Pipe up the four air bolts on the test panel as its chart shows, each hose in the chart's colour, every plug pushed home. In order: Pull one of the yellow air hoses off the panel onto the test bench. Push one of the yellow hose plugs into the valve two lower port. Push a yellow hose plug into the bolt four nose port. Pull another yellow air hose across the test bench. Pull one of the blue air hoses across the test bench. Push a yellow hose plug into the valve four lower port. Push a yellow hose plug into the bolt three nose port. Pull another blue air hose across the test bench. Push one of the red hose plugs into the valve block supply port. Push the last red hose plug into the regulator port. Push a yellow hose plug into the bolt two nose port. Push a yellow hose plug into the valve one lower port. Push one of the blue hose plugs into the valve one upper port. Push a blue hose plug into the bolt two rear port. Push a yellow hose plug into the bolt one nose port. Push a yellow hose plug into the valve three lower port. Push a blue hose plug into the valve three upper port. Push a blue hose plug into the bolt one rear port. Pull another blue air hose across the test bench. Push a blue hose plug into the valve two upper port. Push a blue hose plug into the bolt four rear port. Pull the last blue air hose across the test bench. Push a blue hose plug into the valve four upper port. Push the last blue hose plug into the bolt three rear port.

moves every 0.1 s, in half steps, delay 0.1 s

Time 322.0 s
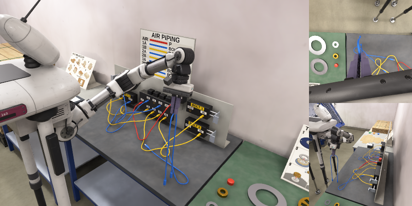C527 R521611452491598481410500544005e465600510

hold
hold
hold
hold
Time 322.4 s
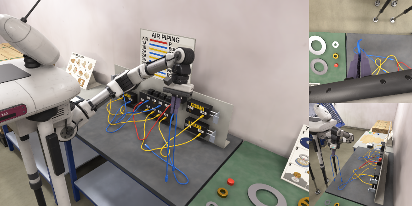C527 R521611452491598481410500544005e465600510

hold
R495504509501504498500
R487506521501506498500e487500518
R480510538503512500500e477502530
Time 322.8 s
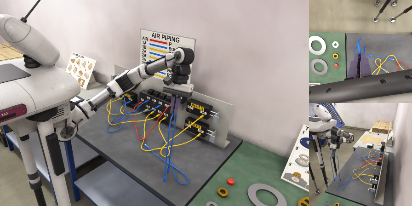C527 R521611453491598482411500545005e464601512

R472514553503516500500e467502540
R467518559504518498500e461504548
R466518560504518498500e458506548
R465522555501516498500e459510547
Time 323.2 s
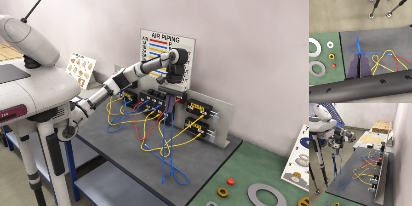C527 R516614463490598485416500554005e458601519

R467528550501514498500e463518545
R468534543500510500500e462516541
R468538536499506502500e456502536
R467538532499504502500e454504534
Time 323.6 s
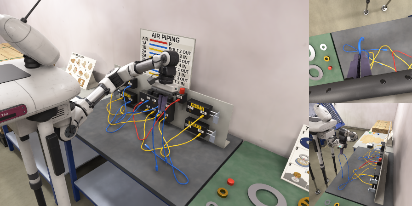C527 R508620474490599487422500562005e449604529

R464536532499502502500e458516535
R458534533497502503500e459526538
R452530537497502503500e444512536
R446530541497500503500e429500533
